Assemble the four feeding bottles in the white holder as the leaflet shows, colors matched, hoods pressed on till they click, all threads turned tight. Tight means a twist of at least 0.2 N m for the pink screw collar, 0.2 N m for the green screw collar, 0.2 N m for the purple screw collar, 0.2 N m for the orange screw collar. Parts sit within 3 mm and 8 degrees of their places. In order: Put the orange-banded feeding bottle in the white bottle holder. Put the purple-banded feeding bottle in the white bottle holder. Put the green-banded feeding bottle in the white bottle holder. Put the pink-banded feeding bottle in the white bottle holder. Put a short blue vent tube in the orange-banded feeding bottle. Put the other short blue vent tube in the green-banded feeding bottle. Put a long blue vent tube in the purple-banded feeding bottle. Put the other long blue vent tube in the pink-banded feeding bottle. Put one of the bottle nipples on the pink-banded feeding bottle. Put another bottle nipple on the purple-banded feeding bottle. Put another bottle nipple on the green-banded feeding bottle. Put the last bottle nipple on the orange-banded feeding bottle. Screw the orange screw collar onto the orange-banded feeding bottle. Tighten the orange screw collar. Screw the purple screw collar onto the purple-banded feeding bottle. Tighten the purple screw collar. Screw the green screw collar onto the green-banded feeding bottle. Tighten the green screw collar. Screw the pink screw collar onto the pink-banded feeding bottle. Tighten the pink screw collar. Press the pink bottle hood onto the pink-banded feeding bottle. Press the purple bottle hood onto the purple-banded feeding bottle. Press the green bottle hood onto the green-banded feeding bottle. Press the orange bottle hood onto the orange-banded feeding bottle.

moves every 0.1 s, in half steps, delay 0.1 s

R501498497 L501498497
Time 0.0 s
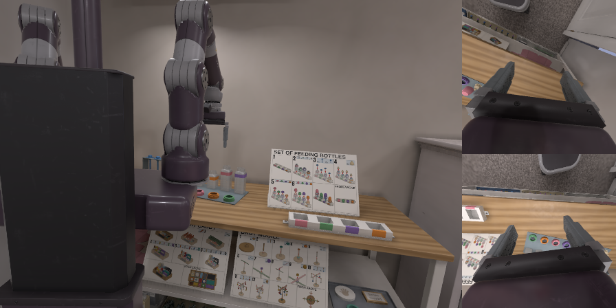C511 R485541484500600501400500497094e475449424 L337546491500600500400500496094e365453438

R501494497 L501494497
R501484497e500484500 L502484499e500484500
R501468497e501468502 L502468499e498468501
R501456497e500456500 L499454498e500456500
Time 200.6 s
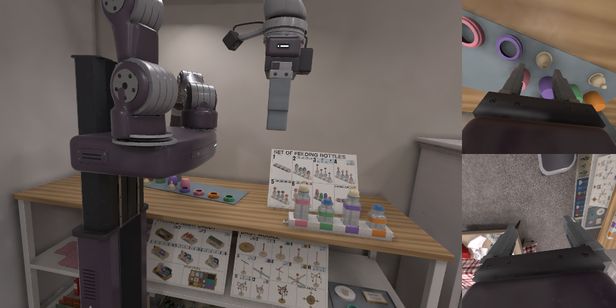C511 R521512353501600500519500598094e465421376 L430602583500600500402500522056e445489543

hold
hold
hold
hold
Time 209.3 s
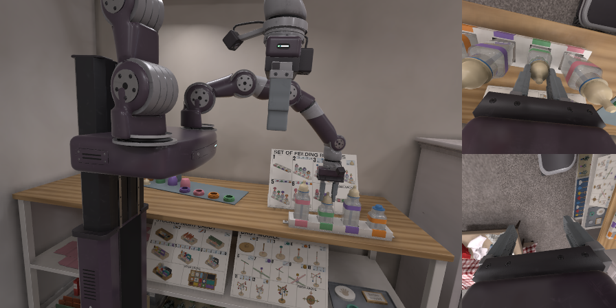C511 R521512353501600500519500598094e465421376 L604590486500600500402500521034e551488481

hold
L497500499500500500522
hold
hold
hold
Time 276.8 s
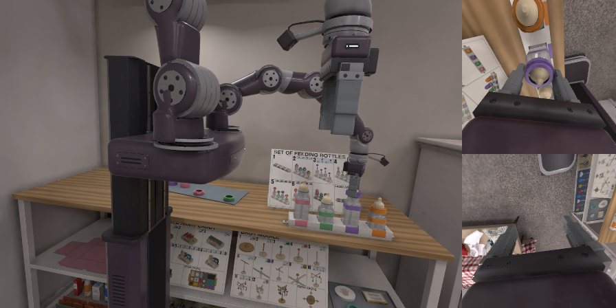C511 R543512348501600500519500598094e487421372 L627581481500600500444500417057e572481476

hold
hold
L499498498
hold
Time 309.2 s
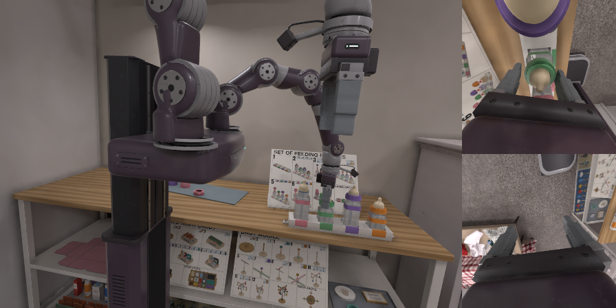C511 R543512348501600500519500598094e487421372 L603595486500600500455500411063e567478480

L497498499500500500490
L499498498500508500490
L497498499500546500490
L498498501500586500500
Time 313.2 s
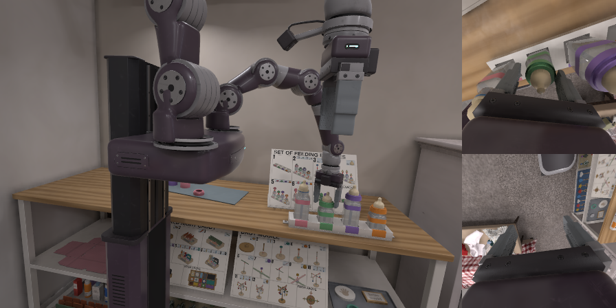C511 R543512348500600500519500598094e487421372 L603593486500600500576500435070e567476480

L484398508500482500500
L465402520500460500500
L445412533501438502500
L427430542499418503500
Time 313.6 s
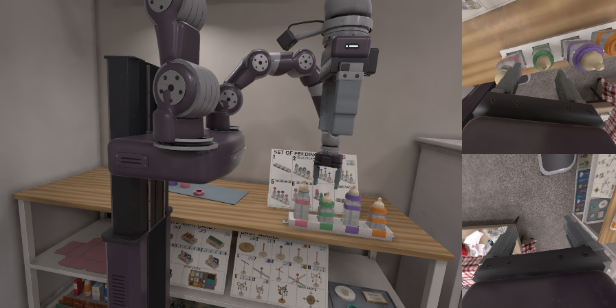C511 R543512348500600500519500598094e487421372 L600574488501600500584499446070e560460481

L415448550498406501500
L409462554498404501500
L405470556499408503500
L402480555499414503500
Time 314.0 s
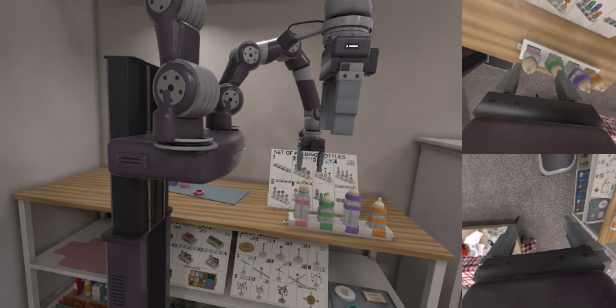C511 R543512348500600500519500598094e488421372 L586563496501600500600499498070e547446486

L401486556501418502500
L399492558502420503500
L402496558501424502500
L402502558499426503500
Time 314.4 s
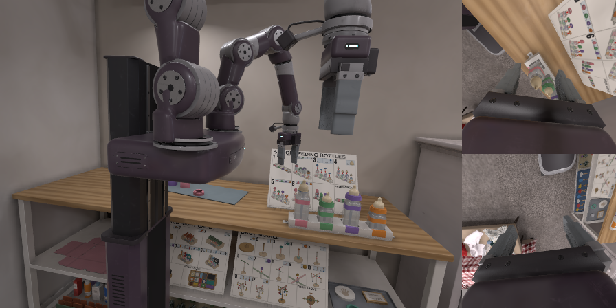C511 R543512348500600500519500598094e488421372 L564559510501600500579499562070e535440492

L399504558499428503500
L399508558501428502500
L401510556502430503500
L404514557502430503500
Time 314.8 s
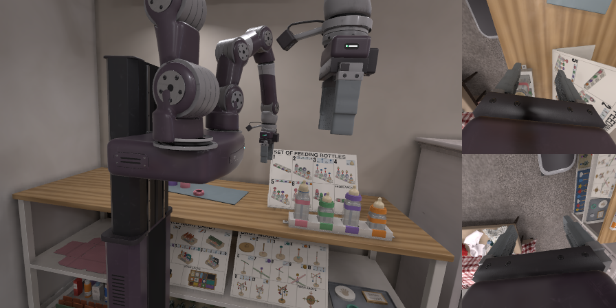C511 R543512348501600500519500598094e488421372 L543560521501600499537500593070e524439500

L402518555501430502500
L404520557501430502500
L404522557500430504500
L402526555500430504500
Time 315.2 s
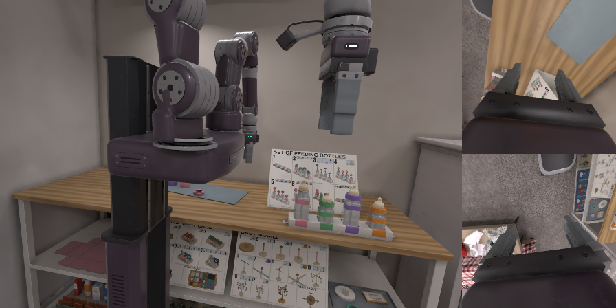C511 R543512348501600500519500598094e488421371 L523564533502600499488501599070e513442509

L402528555501430502500
L405530556501428502500
L407534555502424503500
L408538552502422503500
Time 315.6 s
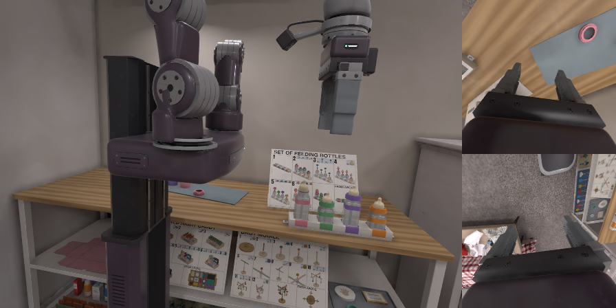C511 R543512348501600500519500598094e488421372 L503570545501600499441502581070e500448519

L408542552502420503500
L412546552501414502500
L415552550501412502500
L419560547501414502500
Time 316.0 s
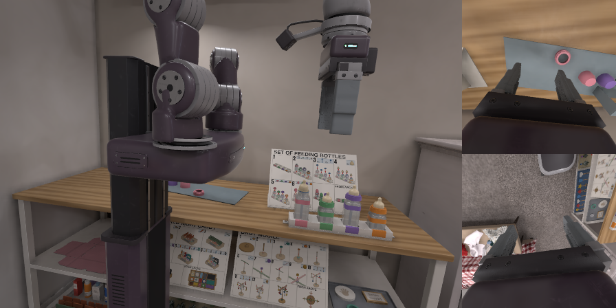C511 R543512348501600500519500598094e488421371 L484579556501600499406501535070e488458528

L425568543502420503500
L442574532502438503500
L459574521501458502500
L479564511501478502500
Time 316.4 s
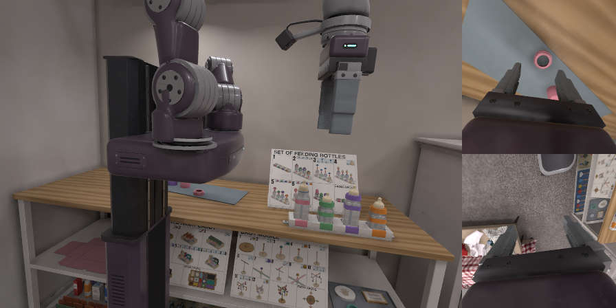C511 R543512349501600500519500598094e488421371 L469593564501600499402501481070e477473534

L493548504
L499526498
hold
hold
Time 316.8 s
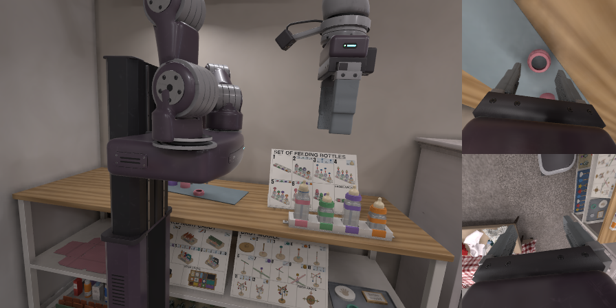C511 R543512349501600500519500598094e488421371 L466604566500600499404500471070e475484537

hold
hold
hold
hold
L502498496
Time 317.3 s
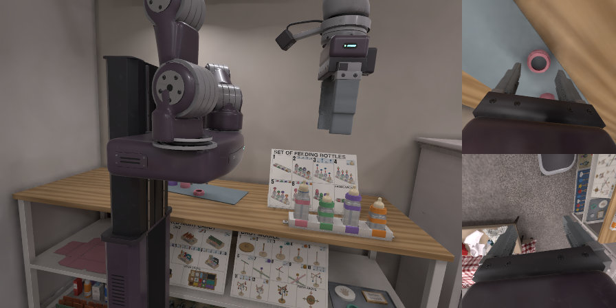C511 R543512349501600500519500598094e488421372 L466604566500600499404500471070e475484537

hold
L502498496
hold
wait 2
L502514499
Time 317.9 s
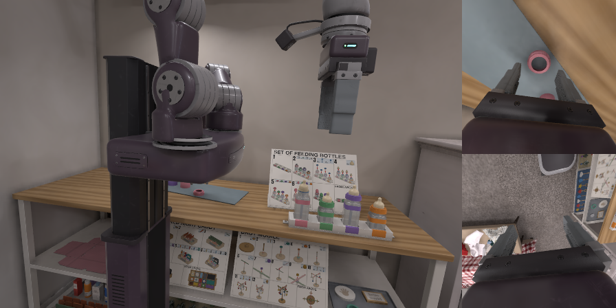C511 R543512349501600500519500598094e488421372 L467604566500600499404500471070e475484537

L504532500
L504540500
L502540499
L502536499
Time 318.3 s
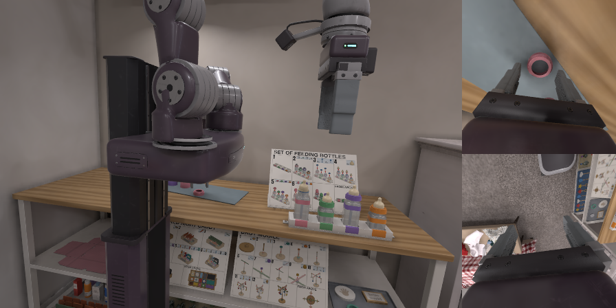C511 R543512348501600500519500598094e488421372 L467609566500600499404500471070e475489538

L501528497
L501520497
L499514498
hold
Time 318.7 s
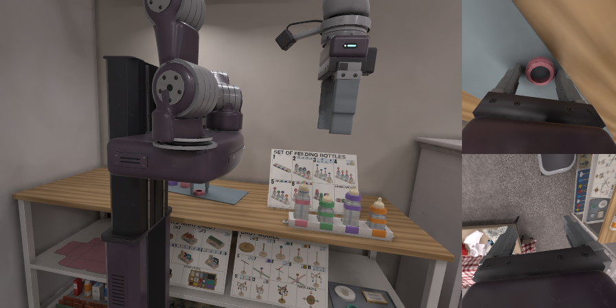C511 R543512348501600500519500598094e488421372 L467616566500600499404500471070e475495538

L502500499
hold
hold
L501498497502500499460
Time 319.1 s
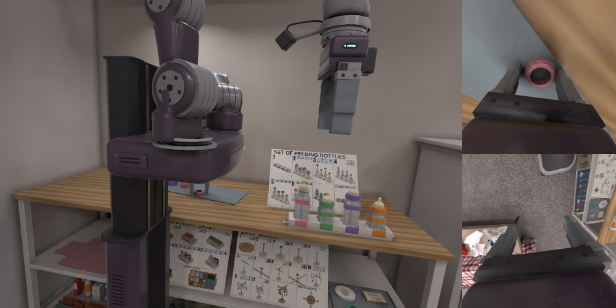C511 R543512349501600500519500598094e488421372 L467617566500600499404500471070e475497539

L501498497502500499460
L501498497500500500460
L500498500501500502490
L502494499500498500490
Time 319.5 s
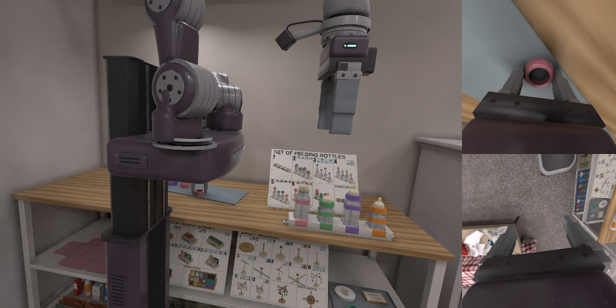C511 R543512348501600500519500598094e488421372 L467617566501600500404500471056e475496538

L507468493500498500490
L516440488500496500500
L534424476500490500500
L553420461500484500500
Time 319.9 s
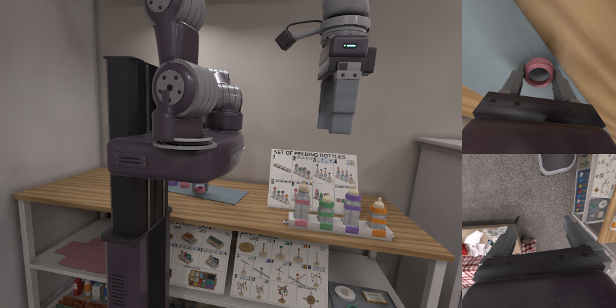C511 R543512349501600500519500598094e488421372 L468611565500600501405500470056e476490538

L567424450499482498500
L575432447497480499500
L579438445497480499500
L580442444499482498500
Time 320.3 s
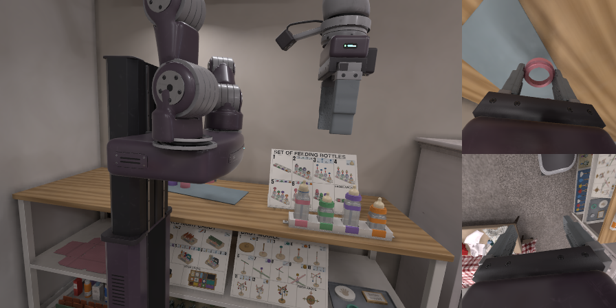C511 R543512348501600500519500598094e488421372 L481596557500600501409500458056e485473534

L583446440499484498500
L584448439499484498500
L584450439499484498500
L584452439496484498500
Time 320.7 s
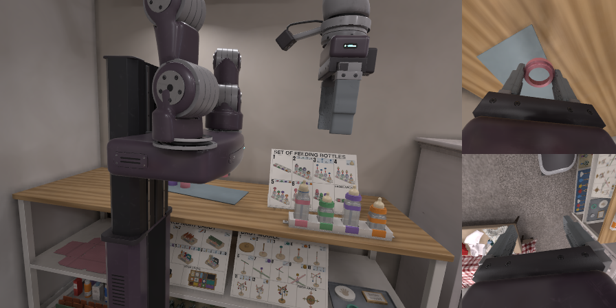C511 R543512348501600500519500598094e487421372 L499585545499600501415500447056e498460527

L586456438496484498500
L587458439499484498500
L586460438499484498500
L588462437499484498500
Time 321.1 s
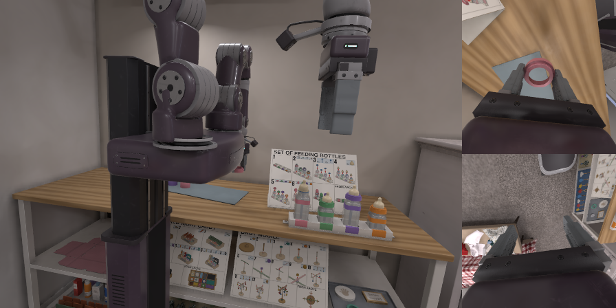C511 R543512348501600500519500598094e488421372 L517575533500600501422500437056e512450518

L589464436497484499500
L589466436497484499500
L590470437498484497500
L590474437498484497500
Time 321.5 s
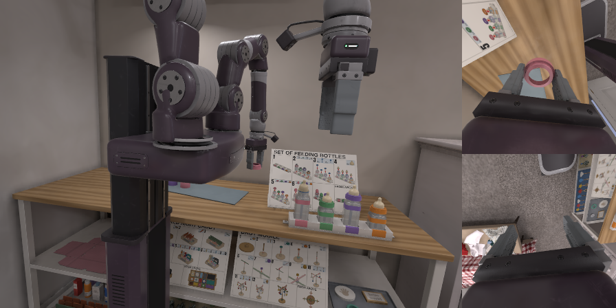C511 R543512348501600500519500598094e487421372 L535568521499600501430500429056e524443506

L592476436499484498500
L591480434497482499500
L593486433496480498500
L593494433498480497500
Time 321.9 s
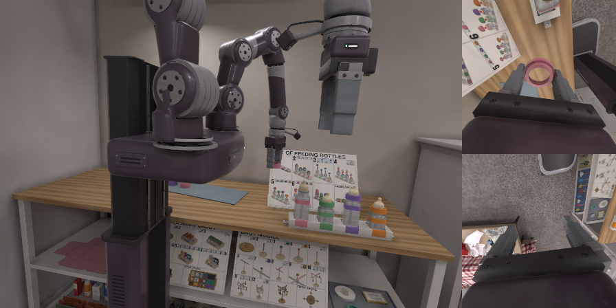C511 R543512348501600500519500598094e487421372 L554563508499600501439501421056e534441494

L590506437498478497500
L585520441497478499500
L569538451497482499500
L548552464499488498500
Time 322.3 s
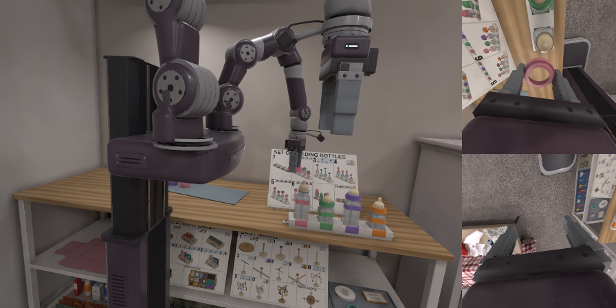C511 R543512348501600500519500598094e487421372 L574565496500600500452500412056e545444485

L526552481
L509544492500498496500
L501526497
hold
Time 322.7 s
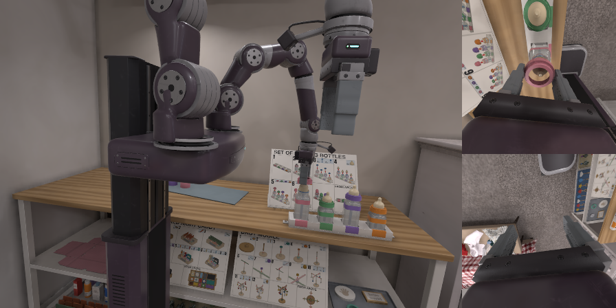C511 R543512348501600500519500598094e487421372 L581575491500600500457500410056e554454484

hold
hold
hold
hold
hold
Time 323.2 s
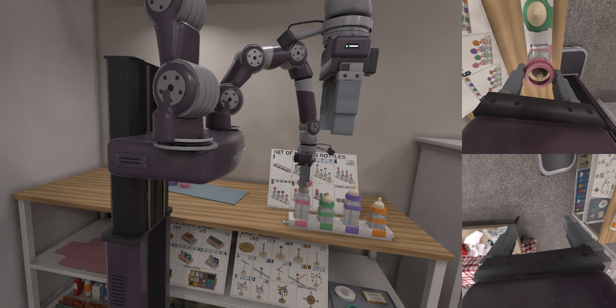C511 R543512348501600500519500598094e488421372 L581576491501600500457500410056e554455484

L496498500
L494498502
hold
L498498501
hold
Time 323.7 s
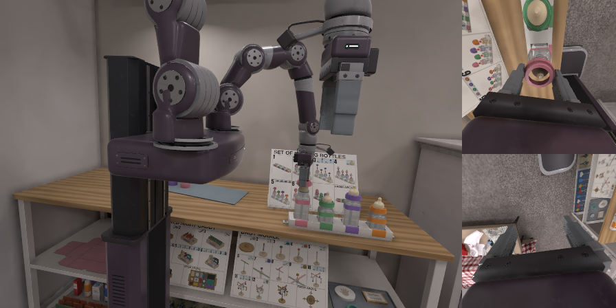C511 R543512348501600500519500598094e488421372 L580576491501600500457500410056e554454484

hold
hold
L497498499
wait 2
L496508498
L495516496
L497520495
L498520497
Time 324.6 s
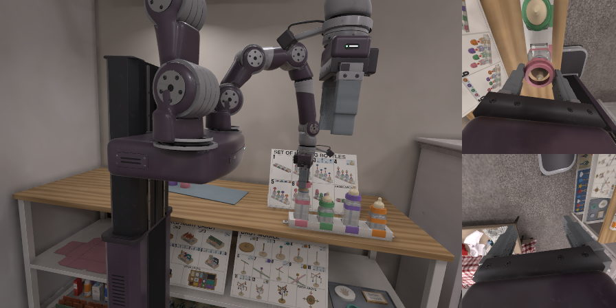C511 R543512348501600500519500598094e488421372 L580578491501600500457500410056e555456484

L497518499
L497514499
hold
hold
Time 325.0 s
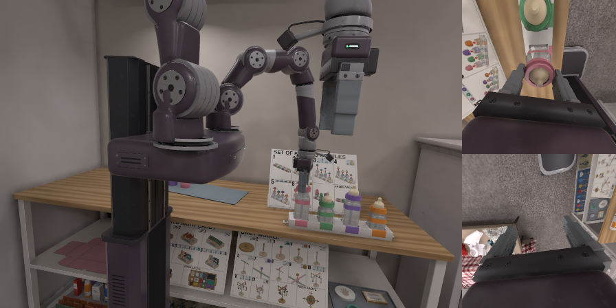C511 R543512348501600500519500598094e488421372 L580582490501600500457500410056e557459485

hold
L498502501
L498504501
L497506499
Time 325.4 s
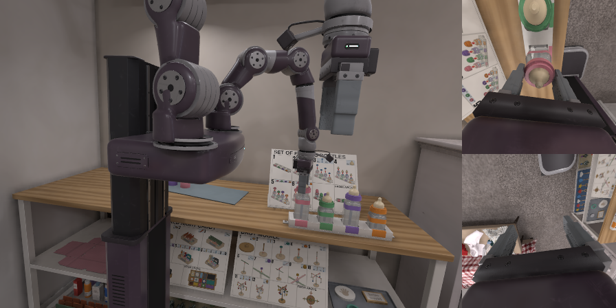C511 R543512348501600500519500598094e488421372 L580583490501600500457500410056e557460485

L499504498
hold
hold
hold
L497500499500542500500
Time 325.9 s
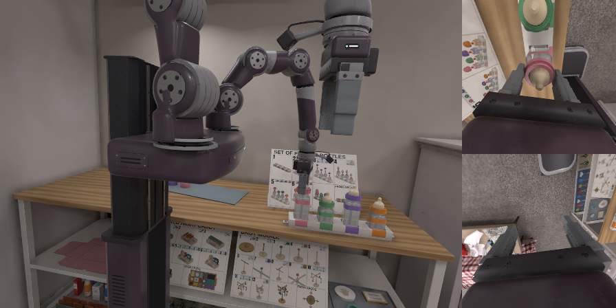C511 R543512348501600500519500598094e488421372 L580584490501600500457500410056e557461485

L497500499500584500500
L497500499500602500500
L497500499500604500500
L497500499500606500500
